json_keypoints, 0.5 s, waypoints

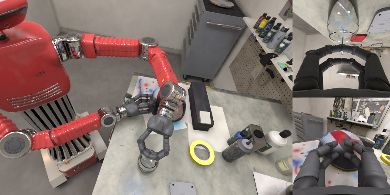R 437 458 80, 14 99 2, 96 -14 23, 14, tips 18 -15 147, 18 15 146, -18 15 146, -18 -15 147. L 670 259 143, 44 -68 -58, 84 54 0, 0, tips 18 8 131, 18 -6 131, -18 -6 131, -18 6 131. Camera 770 104 659, -48 45 -76, 58 81 11
{"right": {"points": [420.1, 338.9, 78.2, 420.8, 460.1, 76.5, 453.5, 455.3, 84.3], "thumb": [18.4, -14.9, 146.7], "index": [18.4, 15.1, 146.2], "middle": [-18.4, 15.1, 146.3], "ring": [-18.4, -15.3, 146.6]}, "left": {"points": [616.9, 340.8, 213.4, 677.9, 264.1, 143.4, 661.1, 253.3, 143.4], "thumb": [18.4, 8.2, 130.5], "index": [18.4, -5.9, 130.7], "middle": [-18.4, -6.0, 131.1], "ring": [-18.4, 6.1, 131.1]}}

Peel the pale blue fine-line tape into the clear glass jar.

{"right": {"points": [420.2, 340.1, 76.8, 420.6, 461.3, 75.2, 453.6, 456.4, 82.9], "thumb": [18.4, -15.2, 146.6], "index": [18.4, 15.4, 146.4], "middle": [-18.4, 16.6, 146.7]}, "left": {"points": [617.8, 340.6, 202.7, 679.1, 263.4, 133.5, 662.3, 252.6, 133.6], "thumb": [18.4, 6.0, 130.2], "index": [18.4, -2.2, 128.7], "middle": [-18.4, -1.3, 128.8], "ring": [-18.4, 1.4, 128.8]}}
